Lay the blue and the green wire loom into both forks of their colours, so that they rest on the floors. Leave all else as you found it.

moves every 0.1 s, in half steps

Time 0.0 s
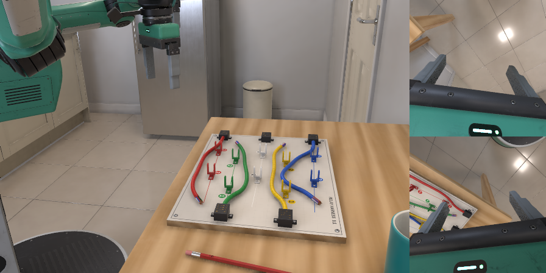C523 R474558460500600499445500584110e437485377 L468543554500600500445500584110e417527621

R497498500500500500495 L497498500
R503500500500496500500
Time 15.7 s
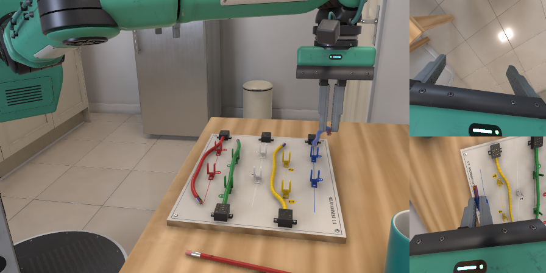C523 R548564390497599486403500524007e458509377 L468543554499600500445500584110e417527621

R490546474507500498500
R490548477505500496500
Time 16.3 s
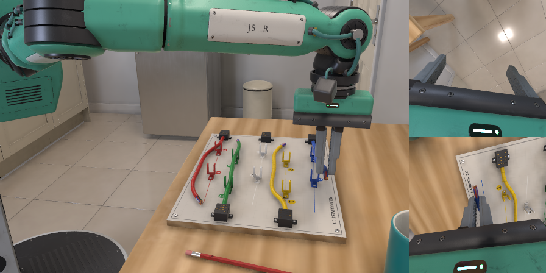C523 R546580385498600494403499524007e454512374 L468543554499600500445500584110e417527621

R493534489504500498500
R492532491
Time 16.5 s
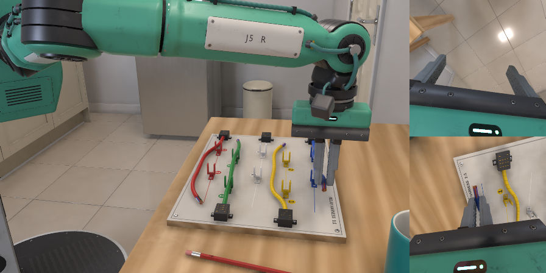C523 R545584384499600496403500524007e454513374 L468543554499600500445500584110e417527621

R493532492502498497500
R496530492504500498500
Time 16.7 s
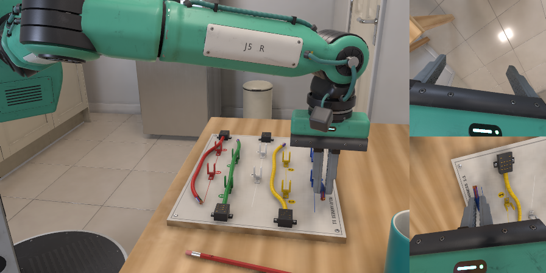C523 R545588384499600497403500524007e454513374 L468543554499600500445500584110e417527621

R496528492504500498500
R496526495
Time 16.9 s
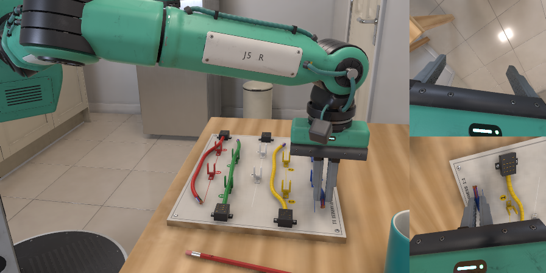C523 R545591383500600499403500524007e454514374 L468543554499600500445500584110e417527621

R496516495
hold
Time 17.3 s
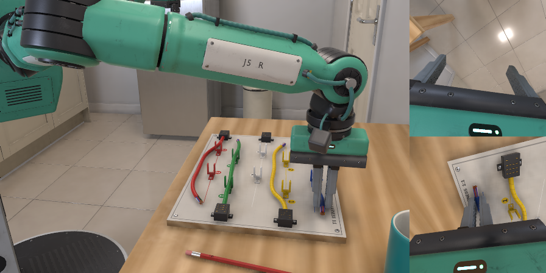C523 R545593383500600500403500524007e454515374 L468543554499600500445500584110e417527621

R495500494498498499515
R495500491
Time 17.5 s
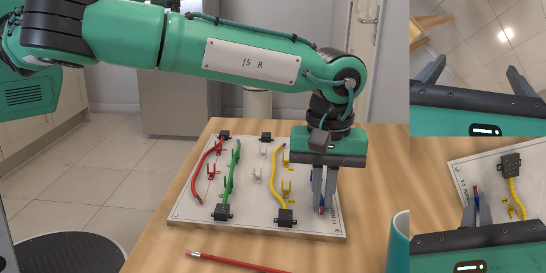C523 R545593383500600500403500524015e454514374 L468543554499600500445500584110e417527621

R493498487500500500500
R490492477
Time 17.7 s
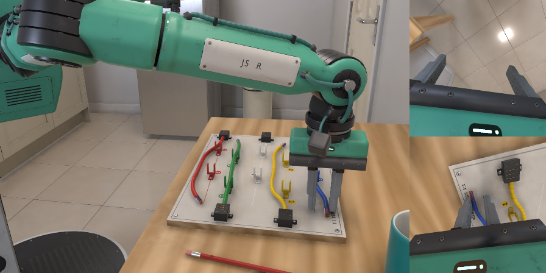C523 R544594381500600500403500524022e454514374 L468543554499600500445500584110e417527621

R489488466
R487482462 L497498500
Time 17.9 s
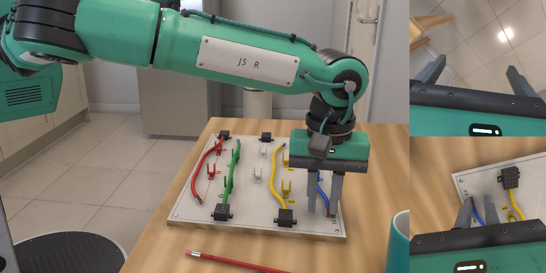C523 R543593378500600500403500524022e453512373 L468543554499600500445500584110e417527621

R488478463
R491468475e497488500
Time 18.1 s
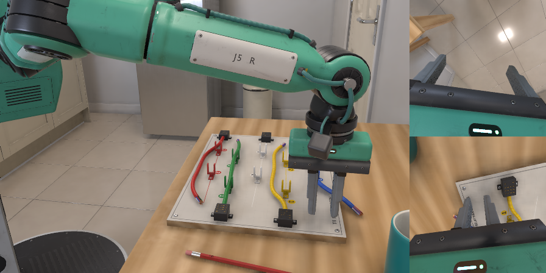C523 R542591374500600500403500524022e452511373 L468543554499600500445500584110e417527621

R494458488500500500516e498482503
R495442496e496484502
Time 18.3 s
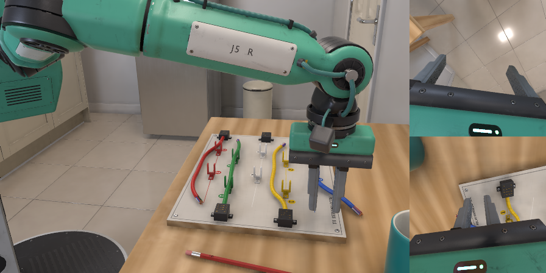C523 R542587372500600500403500524032e451508373 L468543554499600500445500584110e417527621

R496428502500500500528e494486501
R496422502e496484502 L496498502
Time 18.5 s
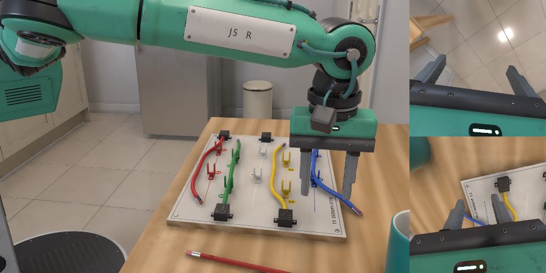C523 R542582372500600500403500524048e450506373 L468543554499600500445500584110e417527621

R498424503500498500511
R498440503
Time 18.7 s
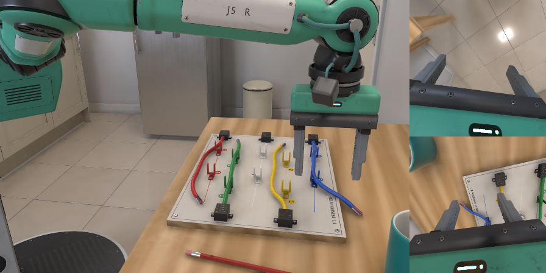C523 R542571373500600500403500524070e449504374 L468543554500600500445500584110e417527621

R498458503
R496478502
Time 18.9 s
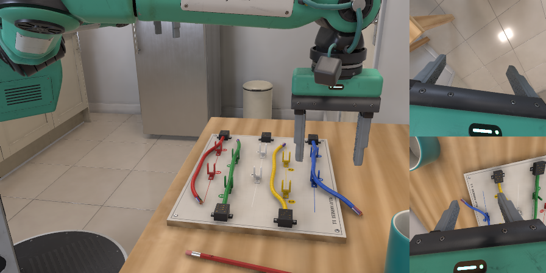C523 R542567373500600500403500523070e449503374 L468543554499600500445500584110e417527621

hold
hold
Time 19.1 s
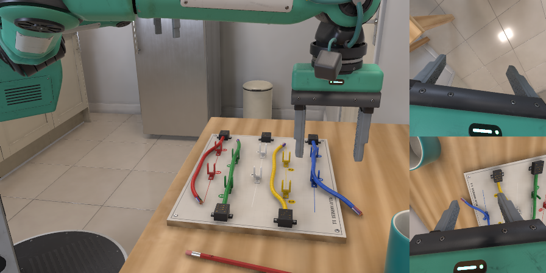C523 R542566373500600500403500523070e449502374 L468543554499600500445500584110e417527621

hold
hold
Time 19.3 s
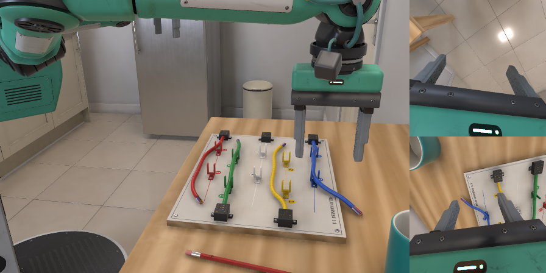C523 R542566373500600500403500523070e449502374 L468543554499600500445500584110e417527621

hold
hold
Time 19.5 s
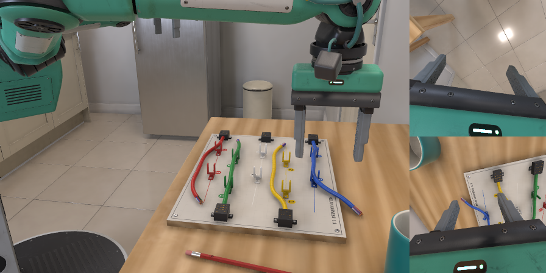C523 R542566373500600500403500523070e449502374 L468543554499600500445500584110e417527621

hold
hold
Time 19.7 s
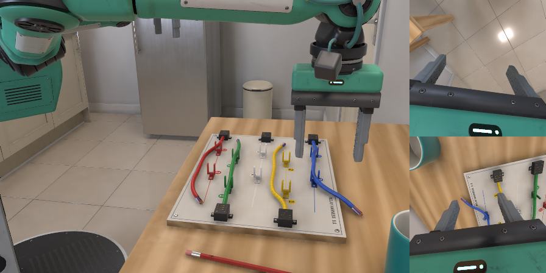C523 R542566373500600500403500523070e449502374 L468543554499600500445500584110e417527621

hold
R497496500
done
